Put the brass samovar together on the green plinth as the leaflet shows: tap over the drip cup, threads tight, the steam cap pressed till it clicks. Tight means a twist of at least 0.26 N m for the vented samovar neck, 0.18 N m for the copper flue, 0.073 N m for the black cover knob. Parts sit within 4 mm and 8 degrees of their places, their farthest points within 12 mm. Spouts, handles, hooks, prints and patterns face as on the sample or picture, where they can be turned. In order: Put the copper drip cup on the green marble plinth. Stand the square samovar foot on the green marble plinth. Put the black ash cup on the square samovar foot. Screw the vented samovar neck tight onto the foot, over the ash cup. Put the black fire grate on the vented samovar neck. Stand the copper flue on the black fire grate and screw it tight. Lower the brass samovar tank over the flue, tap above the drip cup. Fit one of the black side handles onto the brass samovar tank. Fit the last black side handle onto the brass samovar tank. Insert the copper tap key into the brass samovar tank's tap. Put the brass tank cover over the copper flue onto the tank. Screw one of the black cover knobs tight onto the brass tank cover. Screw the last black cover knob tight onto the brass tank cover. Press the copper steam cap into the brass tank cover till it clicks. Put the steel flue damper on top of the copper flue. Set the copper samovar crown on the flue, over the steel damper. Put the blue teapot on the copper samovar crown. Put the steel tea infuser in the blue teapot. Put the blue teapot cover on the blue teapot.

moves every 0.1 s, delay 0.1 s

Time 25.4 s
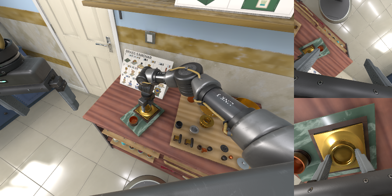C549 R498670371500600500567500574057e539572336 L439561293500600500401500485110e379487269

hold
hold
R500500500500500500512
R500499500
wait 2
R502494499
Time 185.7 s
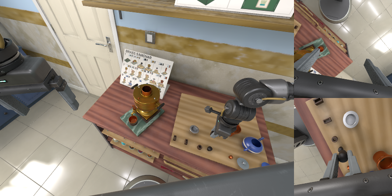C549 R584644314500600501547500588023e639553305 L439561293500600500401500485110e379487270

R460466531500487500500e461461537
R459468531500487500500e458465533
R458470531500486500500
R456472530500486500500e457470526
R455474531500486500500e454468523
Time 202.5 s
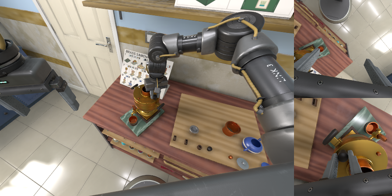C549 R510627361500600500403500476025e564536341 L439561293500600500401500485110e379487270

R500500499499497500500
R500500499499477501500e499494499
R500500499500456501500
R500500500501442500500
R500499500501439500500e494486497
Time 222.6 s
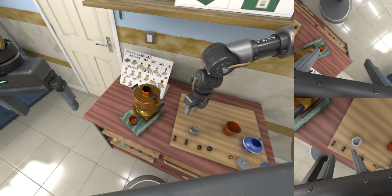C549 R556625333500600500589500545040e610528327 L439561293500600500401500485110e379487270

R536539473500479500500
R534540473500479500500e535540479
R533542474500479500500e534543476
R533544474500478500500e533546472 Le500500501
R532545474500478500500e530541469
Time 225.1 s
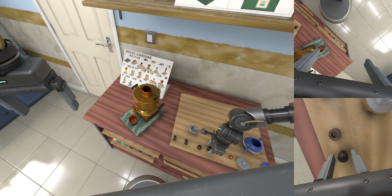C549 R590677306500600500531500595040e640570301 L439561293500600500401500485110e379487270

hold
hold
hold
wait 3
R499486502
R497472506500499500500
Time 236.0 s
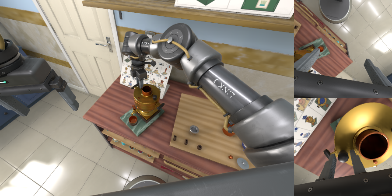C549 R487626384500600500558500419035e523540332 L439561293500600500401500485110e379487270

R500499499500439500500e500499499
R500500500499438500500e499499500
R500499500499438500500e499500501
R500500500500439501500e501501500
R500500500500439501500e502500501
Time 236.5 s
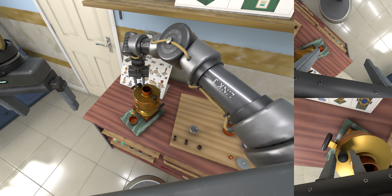C549 R487626384500600499600500507035e522540332 L439561293500600500401500485110e379487270

R501500500500439500500e500500500
R500500500500438500500e499501500
R500500500500438500500e500501501
R500500500500438500500e500499500
R500500500500438500500e500499500
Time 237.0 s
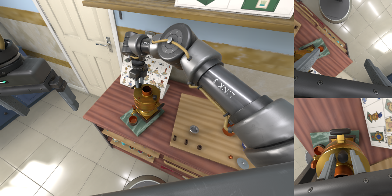C549 R487626384500600500548500588035e523540332 L439561293500600500401500485110e379487270

R500500500500438500500e501499501
R500500500500441501500e501502500
R500500500499453500500
R500500499499468500500
R500499499500476500500
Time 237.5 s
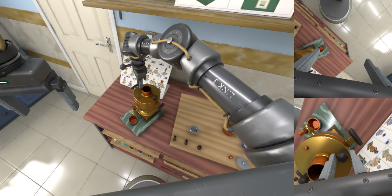C549 R487626384500600499460501592035e523540332 L439561293500600500401500485110e379487270

R500499500500479500500
R501500500500480500500
R501500500500480500500
R501500500500481501500
R500500500500482500500
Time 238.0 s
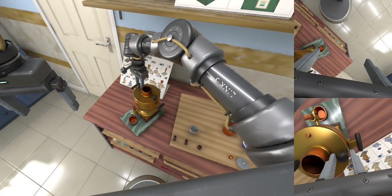C549 R487626384500600500433501575035e523538332 L439561293500600500401500485110e379487270

R500500500500488500500
hold
hold
R500500499500501500478
hold
hold
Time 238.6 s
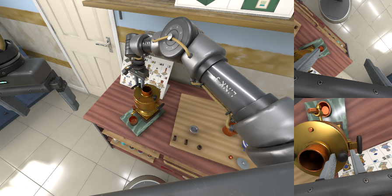C549 R487626384500600500422500562035e523536332 L439562293500600500401500485110e379487270

hold
hold
hold
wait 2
R500499500500522500500e499509501
R499499500500545500500
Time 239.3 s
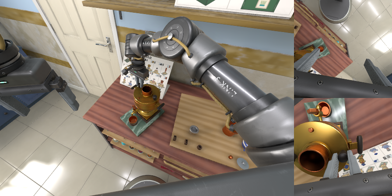C549 R487626384500600500422500563023e524536332 L439561293500600500401500485110e379487270

R499500499500560500500
R499500498500562500500
R499499498500562500500
R499499498500562500500
R499500498500562500500e496508498
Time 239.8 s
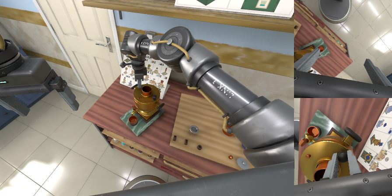C549 R487626384500600500499500600023e522543332 L439561293500600500401500485110e379487270

R499500498500560500500e499503499
R499499499500546500500e500499499
R500499499500532500500
R500499499500523500500e500500499
R500500499500521500500e501499500
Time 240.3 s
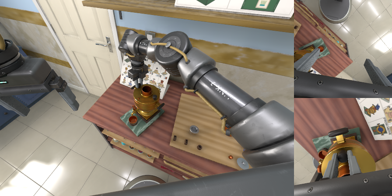C549 R486626383500600500574500567023e521545331 L439561293500600500401500485110e379487270

R500499499500520500500e501498500
R500499499500523500500e501499500
R500500499500536500500e499501499
R500500499499550500500e499500499
R499499500499559500500e497499499
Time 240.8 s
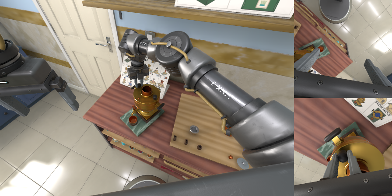C549 R486626383500600500595500532023e521545331 L439562293500600500401500485110e379487270

R500499500500561500500e500500499
R500499500500562500500e500500500
R501500500499562500500e499501499
R501500500499562499500e498498499
R501499499500562500500e500500500
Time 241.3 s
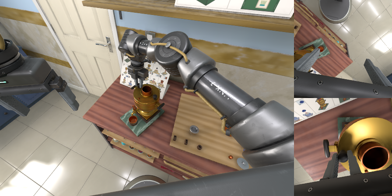C549 R486626383499600500579500438023e520545331 L439561293500600500401500485110e379487270

R501499499500562500500e500502500
R501500499499562500500e500500500
R501501499499562499500e498499499
R500499499499562500500e500499500
R501499499499562500500e500499499
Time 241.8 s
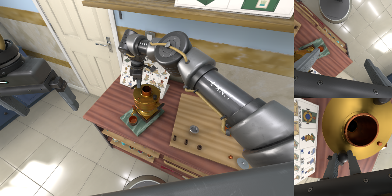C549 R486626383500600500488500401023e521545331 L439561293500600500401500485110e379487270

R501500499499563500500e499501500
R501500499500562500500e500502500
R501500498500559500500e501502500
R501499499499542500500e499500500
R500499500499524500500
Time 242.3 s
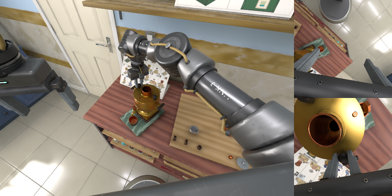C549 R486627383500600500409500458023e521546331 L439562293500600500401500485110e379487270

R500499500500512500500
R500500499500509500500
R501500498500508500500
R501499499500508500500
R500499499499507500500e501497501
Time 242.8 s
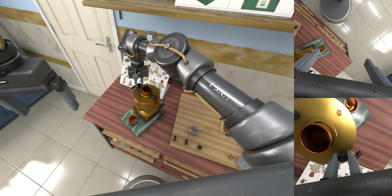C549 R486626383500600500401500484023e520546331 L439561293500600500401500485110e379487270

R500499500499507500512
hold
hold
R500500499
R500501499500496500500
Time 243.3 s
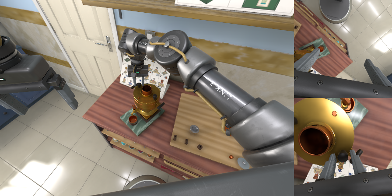C549 R486625383500600500400500493035e520544331 L439560293500600500401500485110e379486269

R500501499500477501500
R500500500500456501500
R501499500500442500500
R500499500501439500500
R500500499500439500500e502492501
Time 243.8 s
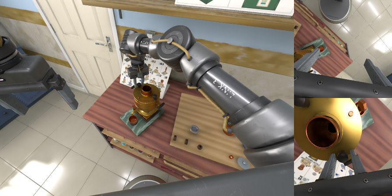C549 R486625383500600500414499449035e522541332 L439560293500600500401500485110e379486269

R500500500500439500500e501498502
R500500500500439500500e498503500
R500500500500438500500
R500499500500438500500e501498501
R500499500500438500500e500500501
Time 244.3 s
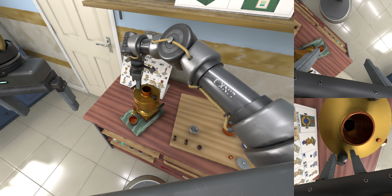C549 R486627383500600500498500400035e523540332 L439562293500600500401500485110e379487270

R500500499500439501500e500503499
R500500500500439500500e500501501
R500500500500438500500e500501501
R500500500500438500500e500500501
R500500500500439500500e500500501
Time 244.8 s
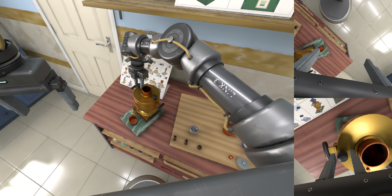C549 R486626383500600500584500446035e523540332 L439561293500600500401500485110e379487270

R500500500500438500500e500499501
R500500500500439500500e500500501
R500500500500439500500e500499500
R500499500500438501500e501501500
R500499500500437501500e501500500
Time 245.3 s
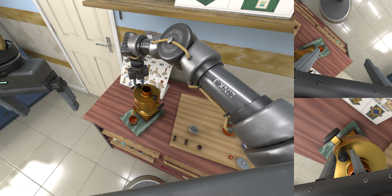C549 R486627383500600500591500542035e523540332 L439562293500600500401500485110e379487270

R500500500500438500500e500501501
R500500500500439500500e499500500
R500500500500439500500e500501501
R500499500500439500500e501498501
R500500500500439500500e500498500
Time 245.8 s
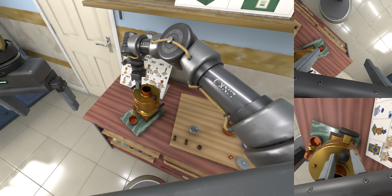C549 R486626383500600500521500598035e523540332 L439561293500600500401500485110e379487270

R500500500500438500500e502495501
R501500500500438500500
R500500500500440500500
R501500499500454500500
R500500499500471500500
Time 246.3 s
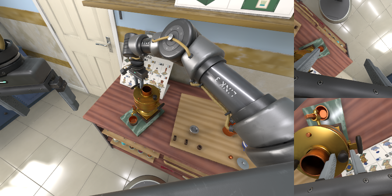C549 R486626383500600500422500562035e523537332 L439561293500600500401500485110e379487270

R500499500500486500500
hold
R500500500
R501500500500500501478
hold
